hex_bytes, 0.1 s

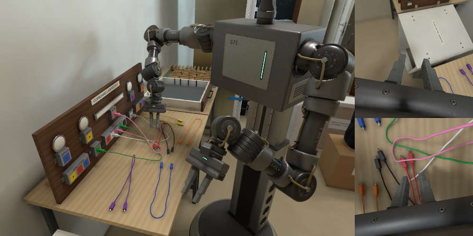R -124 643 1071, -6 93 -37, -99 0 16, 20. L 38 504 467, -47 75 -47, -71 0 71, 32. Base. Camera 1572, 0 49 87, 100 0 0

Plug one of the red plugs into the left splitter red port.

7F07ED8647F57ED807D23800800800800800800B5E800800800
